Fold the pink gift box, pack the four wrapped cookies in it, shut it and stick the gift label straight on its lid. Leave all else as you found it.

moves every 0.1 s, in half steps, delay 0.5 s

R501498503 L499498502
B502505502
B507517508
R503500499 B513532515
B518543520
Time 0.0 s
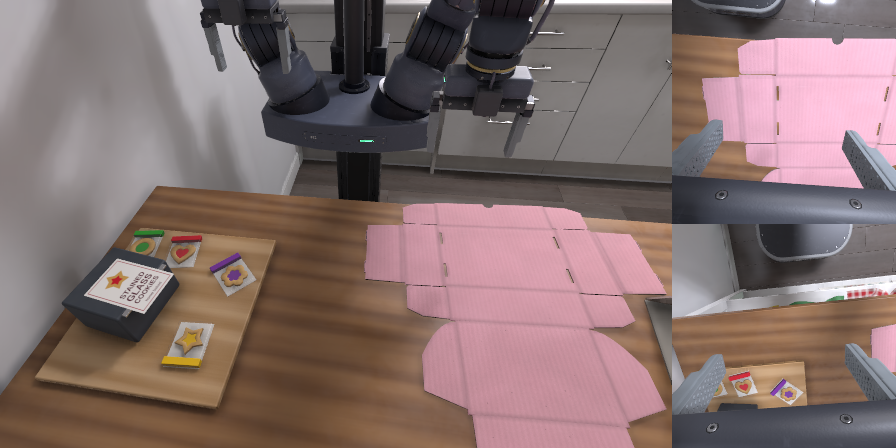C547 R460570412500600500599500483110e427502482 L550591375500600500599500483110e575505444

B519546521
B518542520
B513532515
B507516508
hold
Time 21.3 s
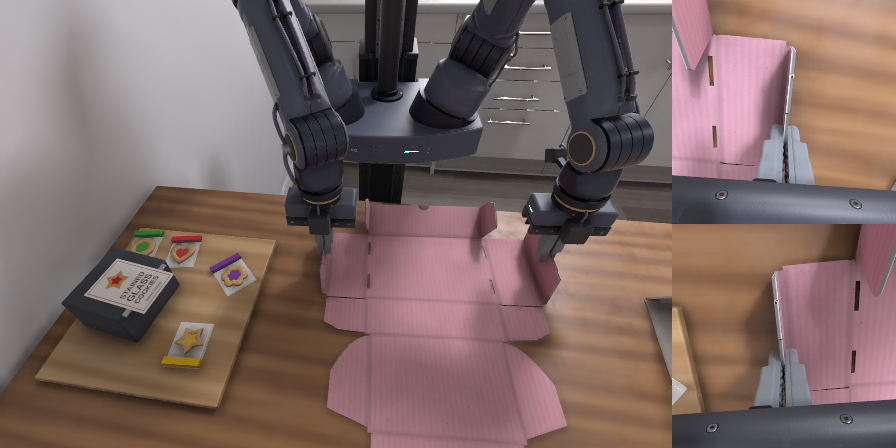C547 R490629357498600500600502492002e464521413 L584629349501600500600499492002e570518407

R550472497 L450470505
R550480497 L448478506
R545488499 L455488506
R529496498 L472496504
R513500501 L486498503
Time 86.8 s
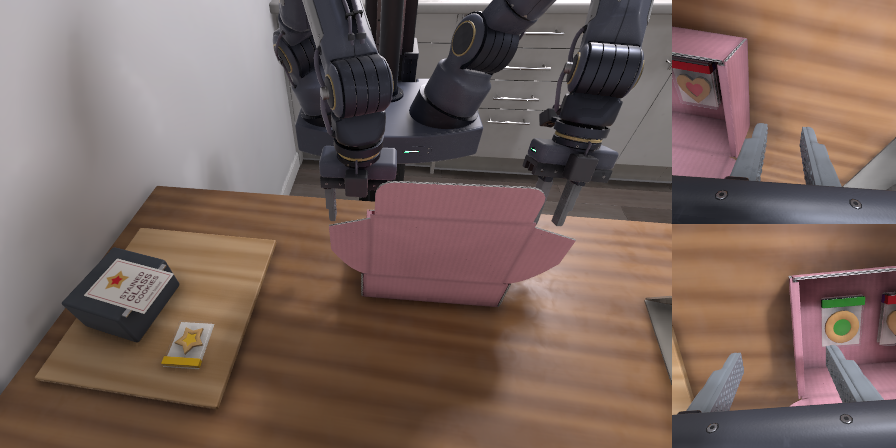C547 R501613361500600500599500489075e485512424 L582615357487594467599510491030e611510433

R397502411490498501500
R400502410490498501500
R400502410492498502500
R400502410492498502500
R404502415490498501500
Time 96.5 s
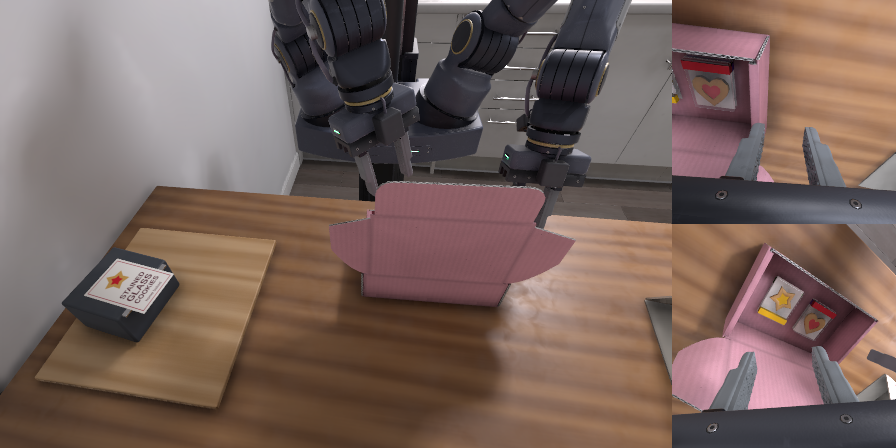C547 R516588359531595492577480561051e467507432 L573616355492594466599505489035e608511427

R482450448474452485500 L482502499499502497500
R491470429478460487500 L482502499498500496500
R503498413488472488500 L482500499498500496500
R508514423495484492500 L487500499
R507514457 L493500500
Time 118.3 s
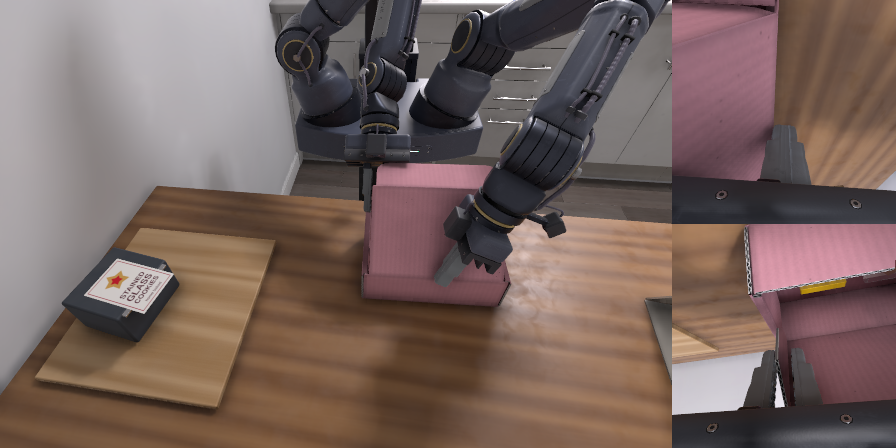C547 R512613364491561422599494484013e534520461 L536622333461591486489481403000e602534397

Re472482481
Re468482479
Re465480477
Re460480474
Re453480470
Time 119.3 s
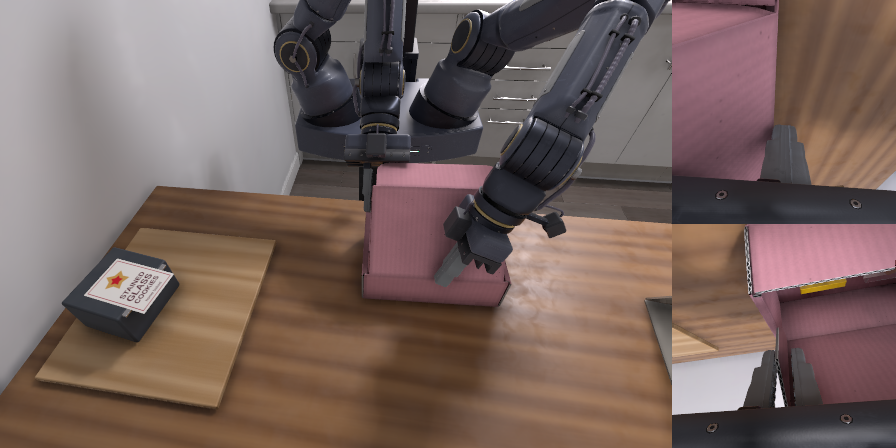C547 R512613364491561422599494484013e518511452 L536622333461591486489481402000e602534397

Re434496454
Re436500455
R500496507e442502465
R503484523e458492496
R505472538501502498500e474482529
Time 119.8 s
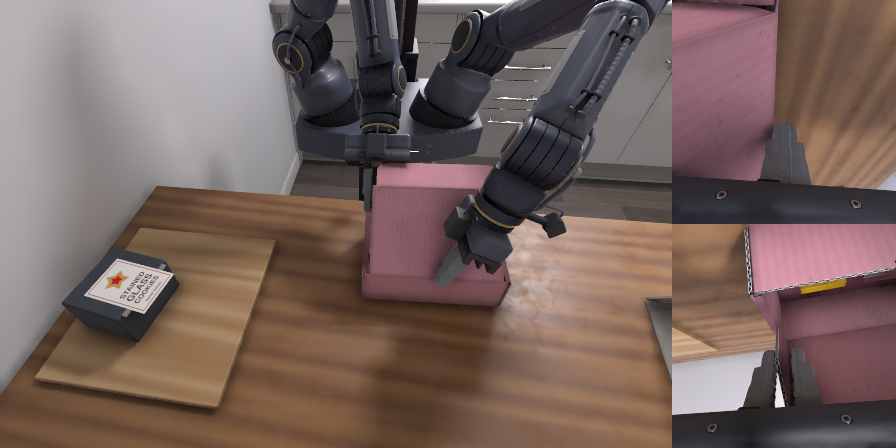C547 R512613364491561422599494484013e502507442 L536622333461591486489480403000e602534397

R509464547e481478544
R495466548 L501500503
R455470541502500501500
R425468532506500501500
R439448529515498502500
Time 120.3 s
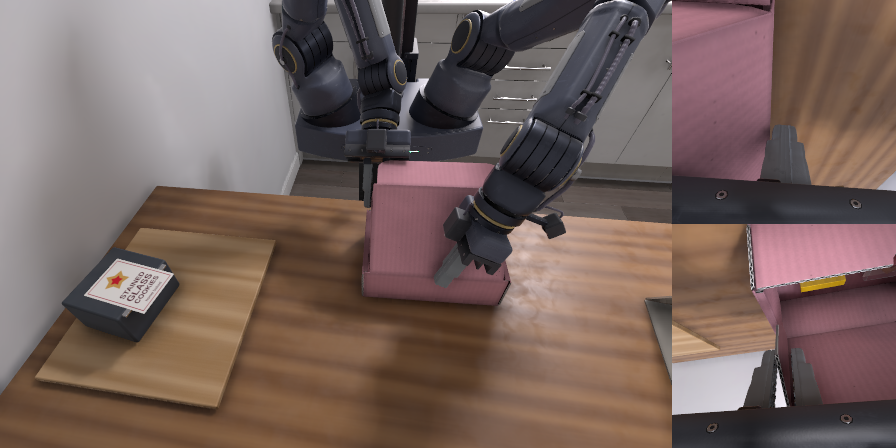C547 R512611366491561422599494484013e491506436 L536623333461591486489480403000e602534397

R468426527521494503500
R495414525527492502500
R507412523530492501540
R538426514527492502540
R577454499518494501540
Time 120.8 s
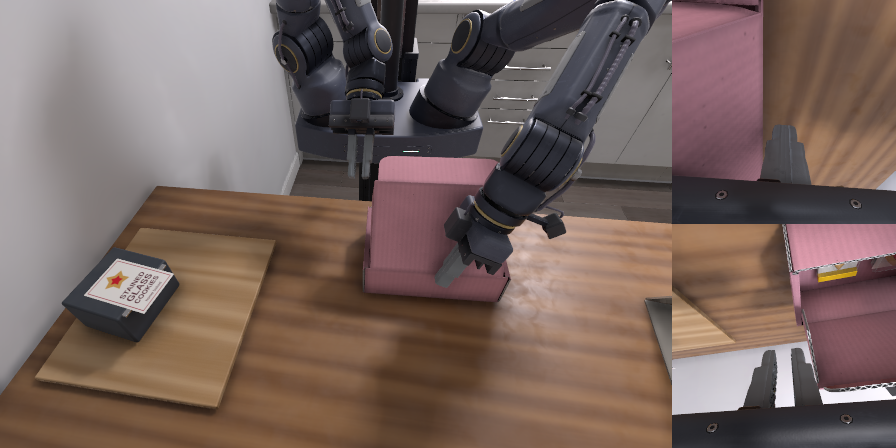C547 R503602376490564424598495483013e479500448 L536623333461591486490480403000e602534397

R605484483512498500540
R612500476507500500540
R609518474504500500540
R599538475503500499540e602512446
R572540480500500500537
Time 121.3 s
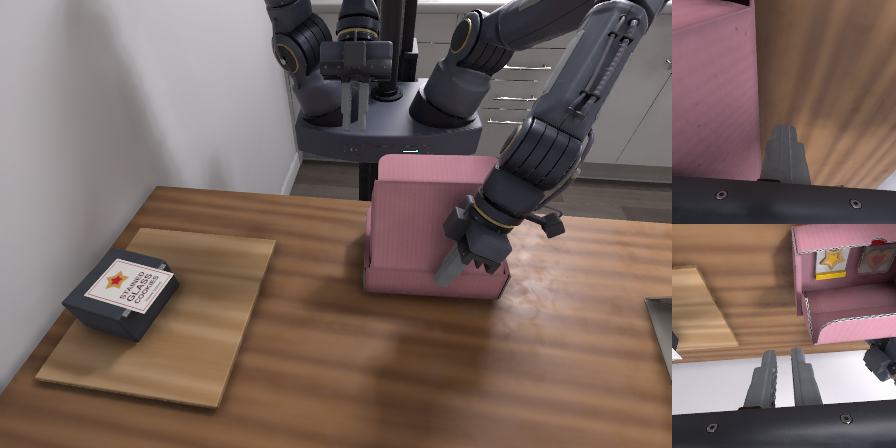C547 R508582381494580440599500490013e461499463 L536623333461591485489480403000e602534397

R537522489498500499500
hold
hold
hold
hold
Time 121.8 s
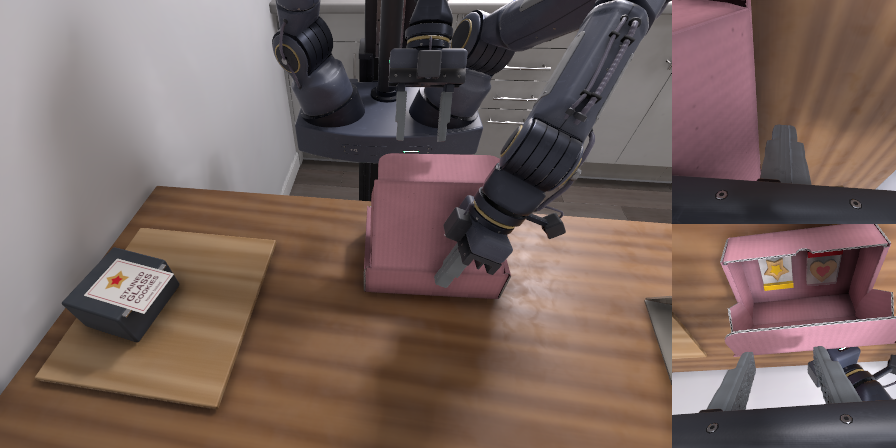C547 R534588374493582444599501489064e484500449 L536623333461591485490480403000e602534397

hold
hold
R498498503
R497496505
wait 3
R500514504 L502488513500498500500
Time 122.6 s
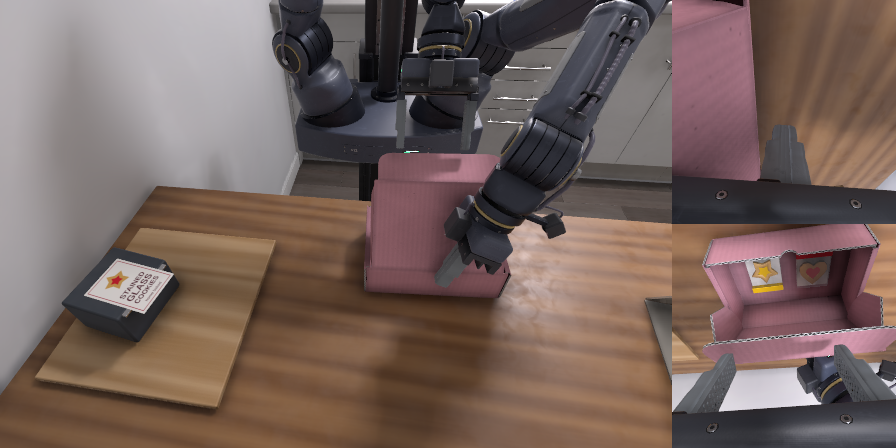C547 R535588374494582443599500490090e485500449 L536623333461591485490480403000e602534397

R500530507500498500500 L506476522
R502538508500496500500 L509468528500496500500
R502538508500496500500 L507472527500496500500
R501538510 L503492518
R500540512 L500510507
R499544513 L501526498
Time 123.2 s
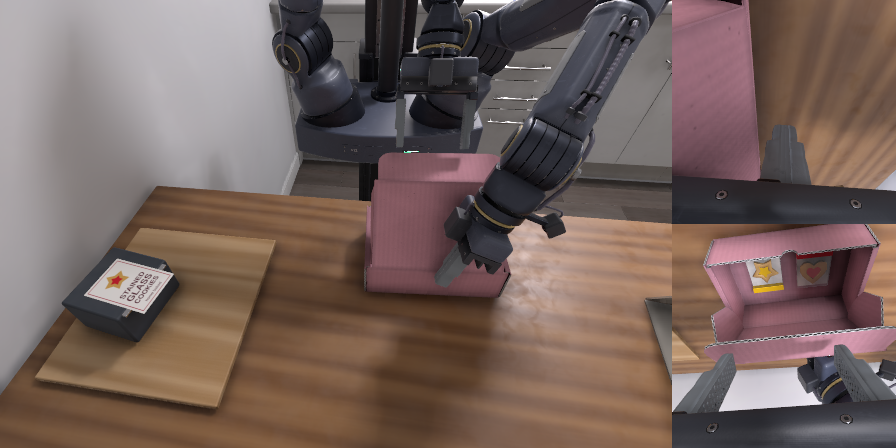C547 R535590374494582443599500489090e486501448 L536622335461591485490480403000e603532399

R500546512 L500530496
R499546509 L499532495
R498544503e536510491 L499526495
R497540498e536512491 L499522497
R497534493 L500516500
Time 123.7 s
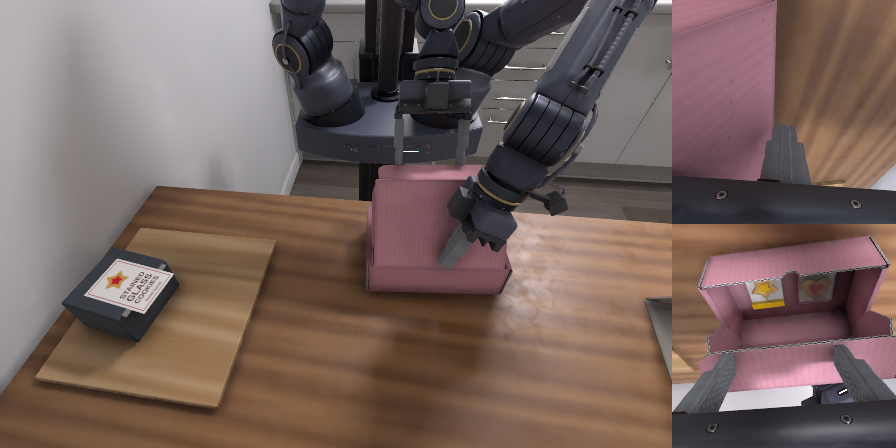C547 R535599376495582443600500492090e489502447 L538619339461591484492480402000e604529402

R496528491 L499514502
R495522488 L499512502
R497516486 L499510502
R497510486
R499504490 L498506503
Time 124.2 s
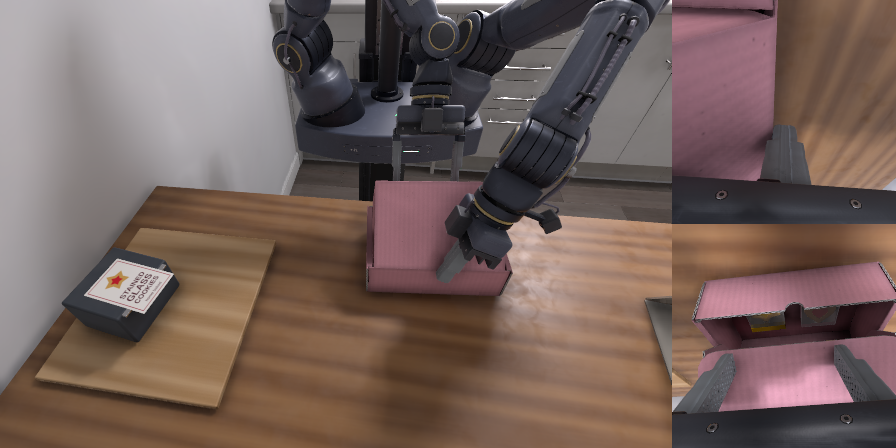C547 R535611377496582443600500492090e498504444 L538626337461591484492480402000e603533398

hold
hold
hold
R498504499500500500500 L501502503492498502500
R499510502500498500500 L503500502486496501500
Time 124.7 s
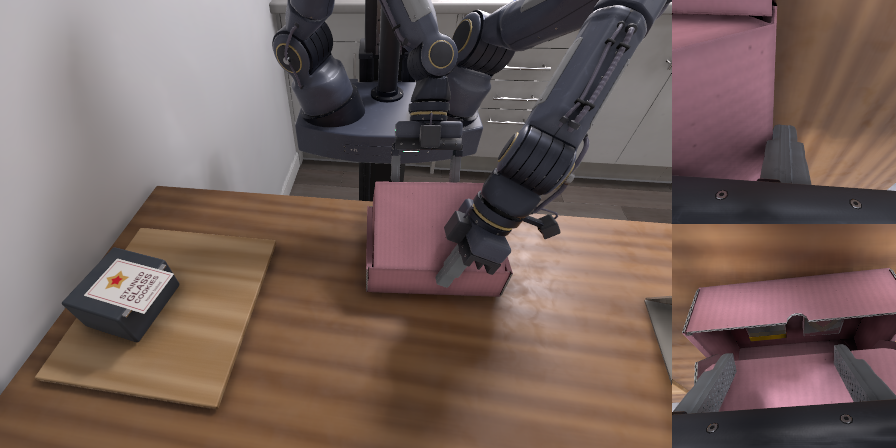C547 R535616374496582443600500492090e502506441 L538628336462591485492480402000e603534397

R501514503 L505500503483496501500
R501514503 L502500504483498501500
R501514503 L502500504482500503500
R499514502 L501502503482500503500
R499508502 L500504500485500502500
L500508500487500502500
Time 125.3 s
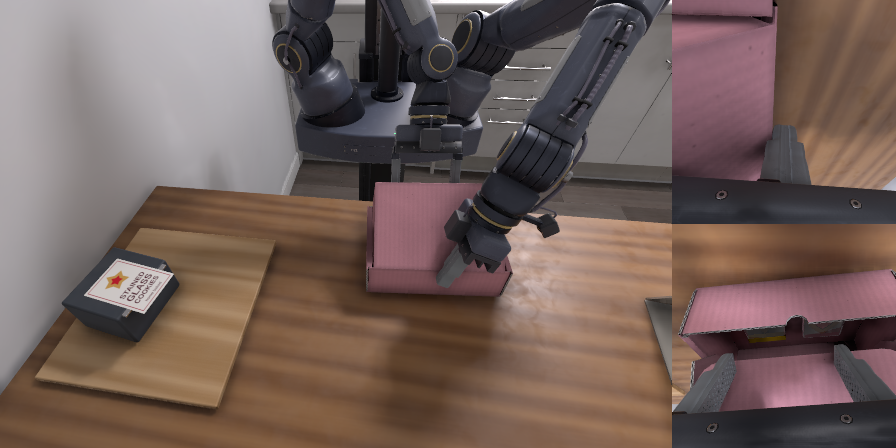C547 R535617375496582443600500494090e503507441 L538627336462590479493475403000e603532399

L501512498488500500500
R498498499 L499514497490500501500
R499496509 L500520496493500500500
R501494522 L500526493
R503482539 L500530493
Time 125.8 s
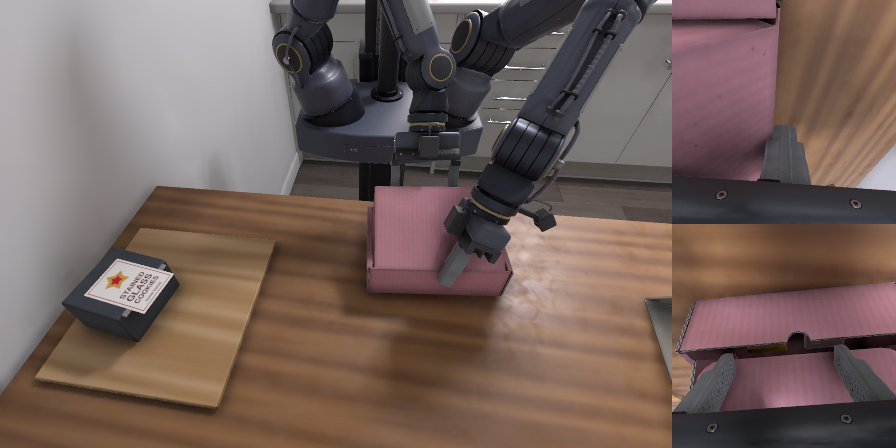C547 R535621375496582443600500494090e506508441 L538627336461586468494463407000e602529401

R503470550e482478543 L500534493
R503462558 L500536493
R502464555 L499532495
R501478538 L499524497
L499522497
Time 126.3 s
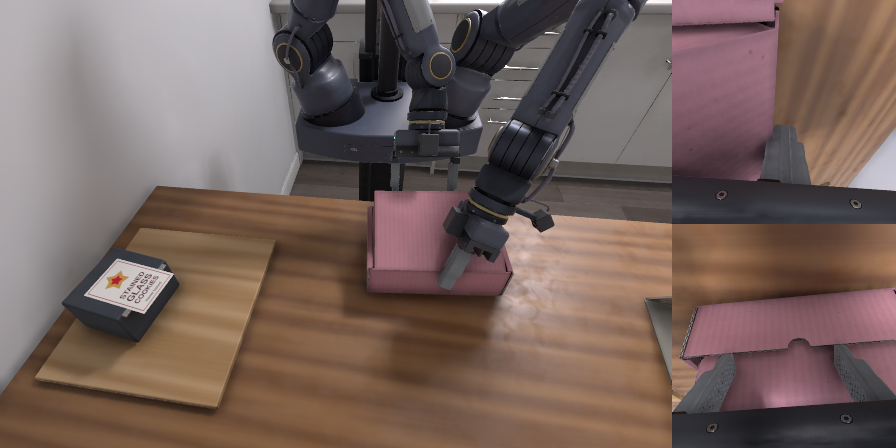C547 R535620378496582443600500493090e506508442 L538628335461584462494457410000e601528401

L498518499
hold
R499498502
hold
hold
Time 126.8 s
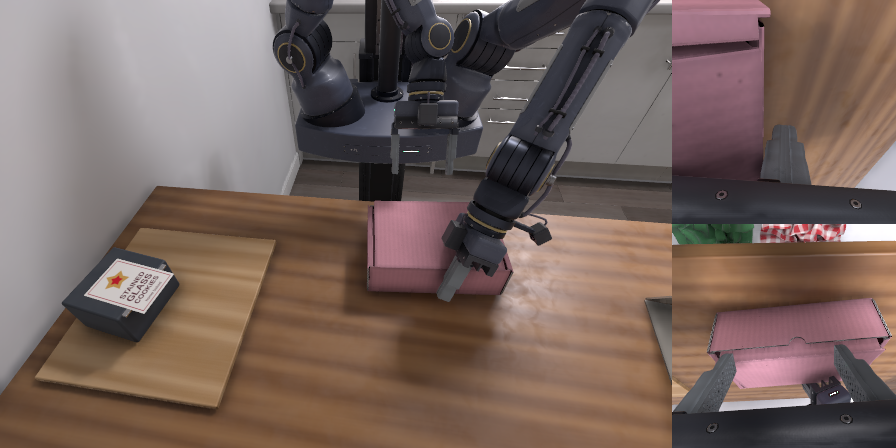C547 R536613390496582443600500493090e500503451 L538633332461584463495458410000e600532398

hold
R449480504512498500475 L498490499
R401460506522498499500 L499474495499502502500
R372452503527500497500 L497458489501500503500
R379458500528502500500 L498454492502500501500
R383468486526504504500 L501454491503500499500
R383474470525506505500e436504511 L501454491503500499500
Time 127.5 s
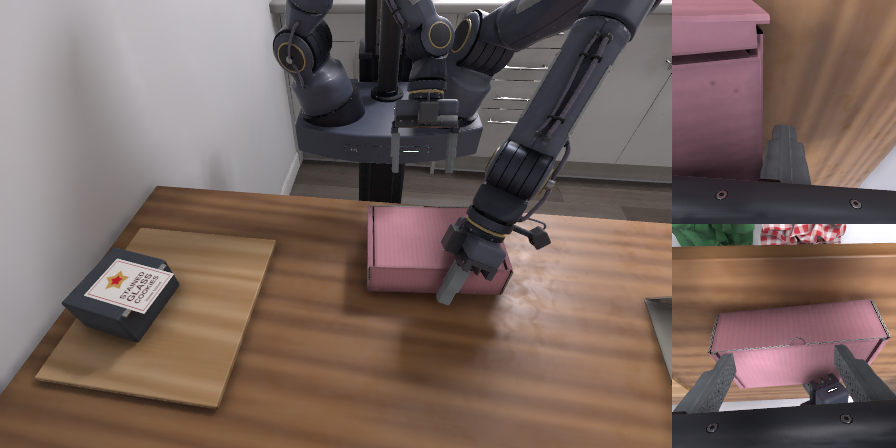C547 R536613390496582443600500493090e500503451 L538634332461585463495458409000e600532397

R385486450523508509500 L501456491504500500500
R384490436521510512500 L504456493506500501500
R387498428519510516500 L507460500508500502500
R391500426518512517500 L512462507511502502500
R396502424517512519500 L519468516515502502500
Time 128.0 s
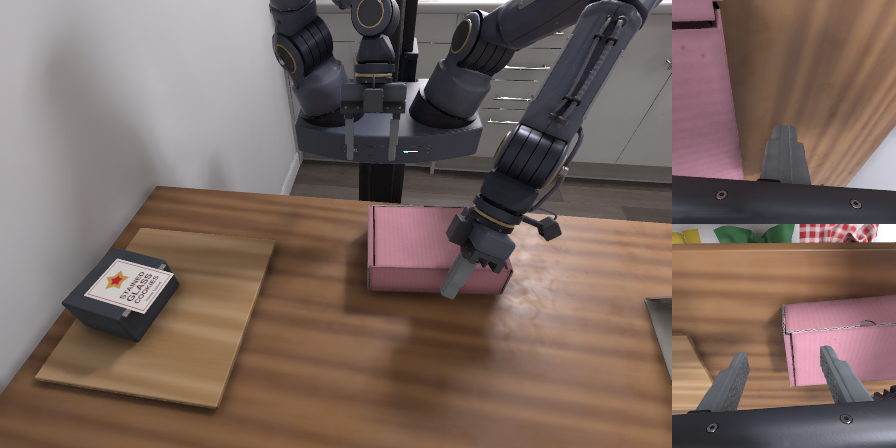C547 R509603389496592462600502493065e467500453 L538625330461585465494460409000e602530400

R395502422515512518500 L524470521517502503500
R397502423515512518500e493538421 L531476530520502505500
R393500422515512518500e482548417 L535478535522502506500
R394500421515512518500e475558413 L538478539525504505500
R395502422513512517500e477566414 L535478539526504506500
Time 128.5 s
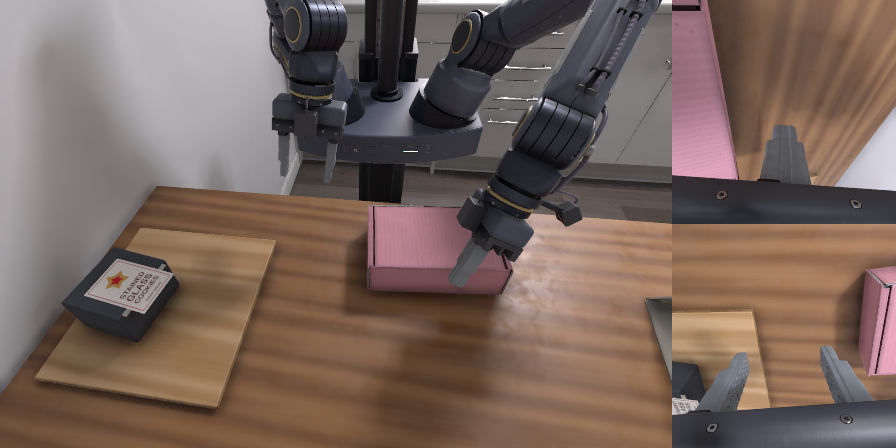C547 R477602371482597482598515485065e463504441 L540614329460587472494467406000e606528403

R397502423513512517500e477578414 L536478538526504506500
R397502423514512520500e487588413 L535480539524504507500
R405500429512510519500e499592416 L534480537522504506500
R417500437511508516500e506596422 L530482532520502505500
R435498450509506512500e507592437 L524486526517502503500
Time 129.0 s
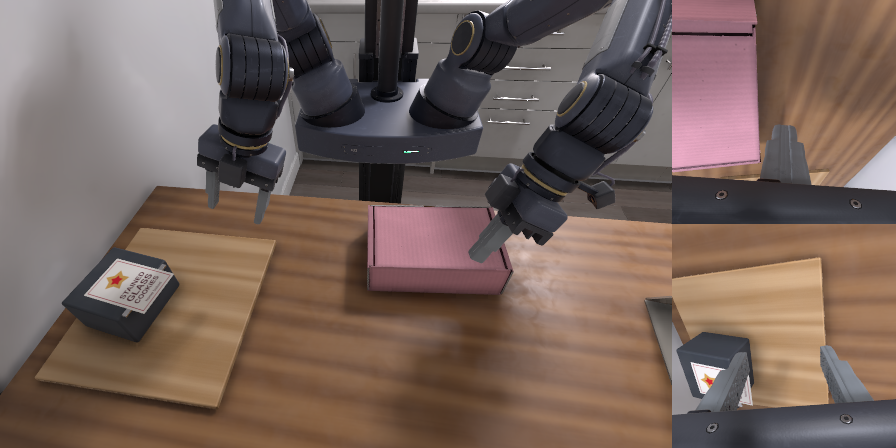C547 R450602350466594499592532479065e458516420 L549608337456589489493485401000e613529407

R467500473e507554465 L512492514
R490498494
hold
hold
hold
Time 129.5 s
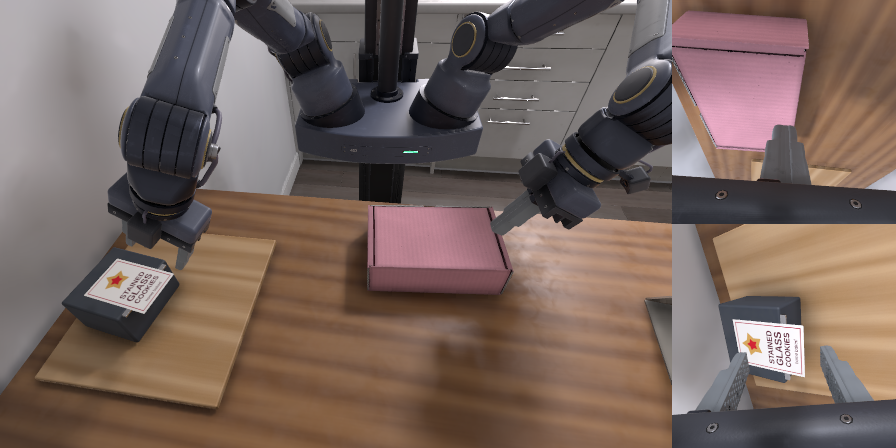C547 R426603332454588514584548475065e457539400 L557603345451587508491504400000e617529409

hold
R502500501
L501500503
hold
R501498503
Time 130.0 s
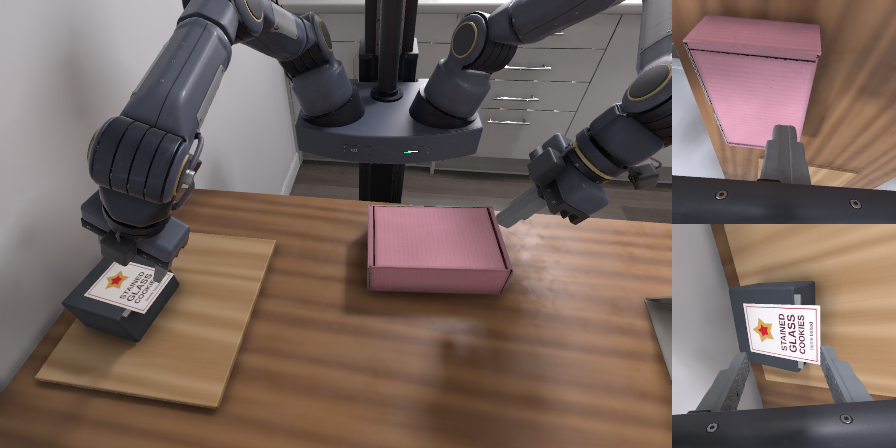C547 R424603330453587515583550475065e457541399 L558603346451587510491506401000e617529409

L501498503
R501502503
R498526503499502502500
R495554504
R487566506
R479560508
R475544511
R477528512
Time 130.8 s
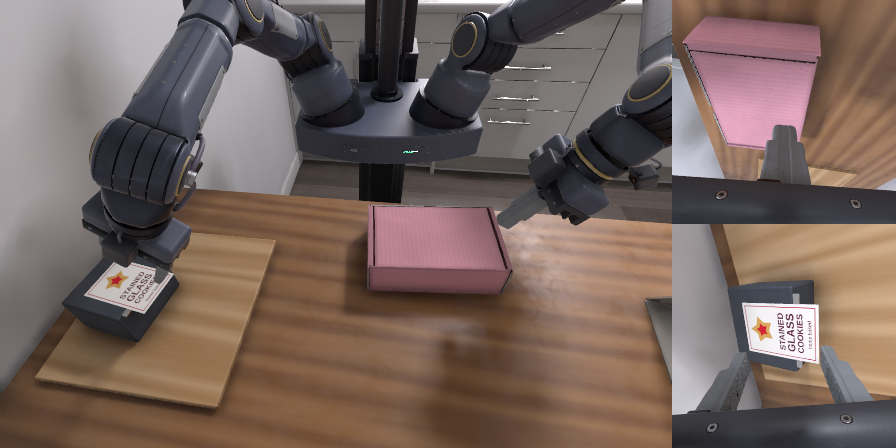C547 R424603330452587514583550475065e458541399 L558603346451587510491506401000e617529409

R480502509
R487482506
R491470504
R491466504500500500460
R498478503500500500460
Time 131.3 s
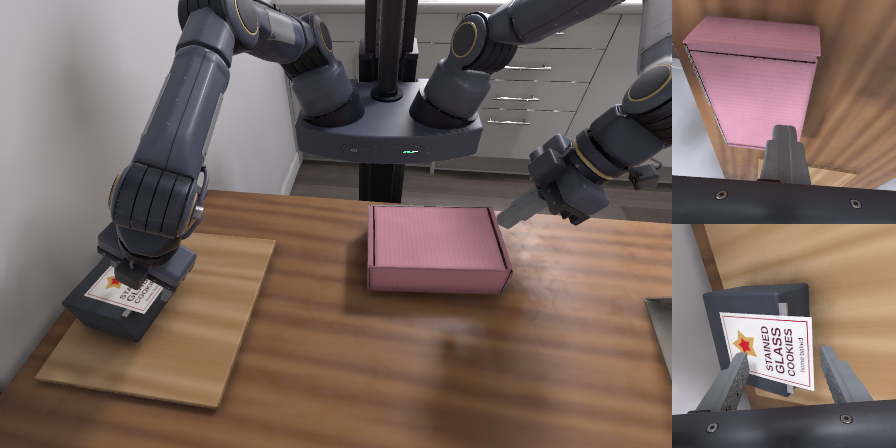C547 R420617331452586515583550474065e455545398 L558603346451587510491506401000e617529409

R507494500500500500460
R510506499499500502460
R510508499499500502460
R510508499500500500469
R510506499
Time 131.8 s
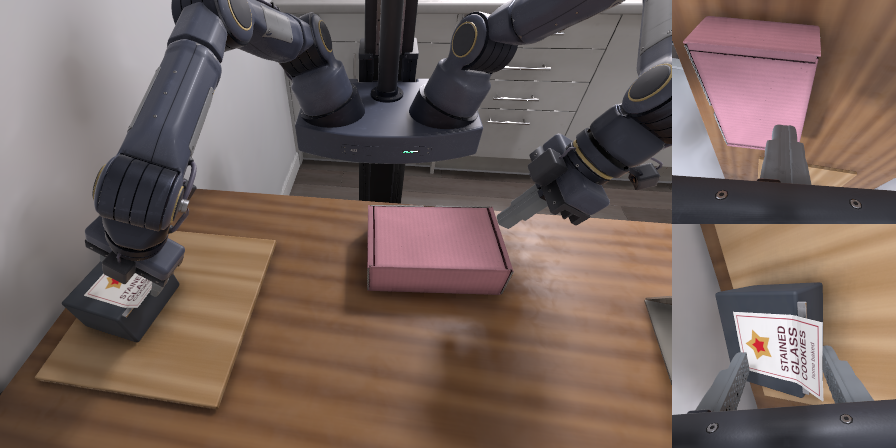C547 R417614332452587515583550474065e453543399 L558603346451587510491506401000e617529409

R507504500
hold
hold
R492474505
R483450509e499484509
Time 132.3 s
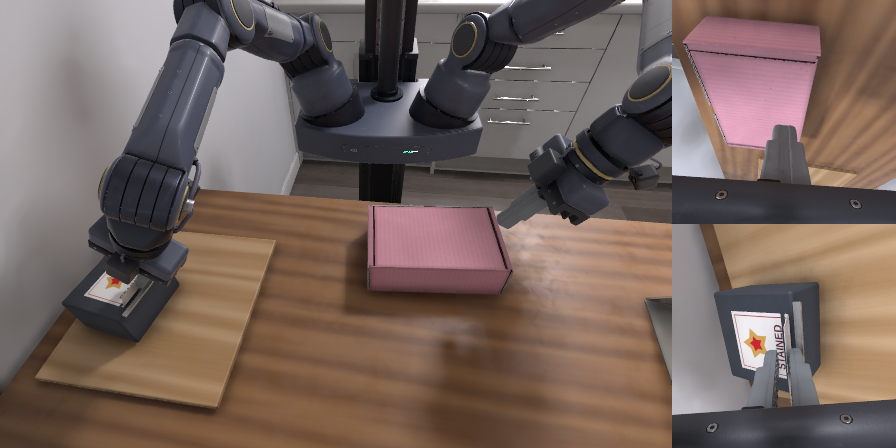C547 R419614331452586515582551474003e454544399 L558603346451587510491506401000e617529409

R470436512
R464440514
R459438515
R459440515
R458450517
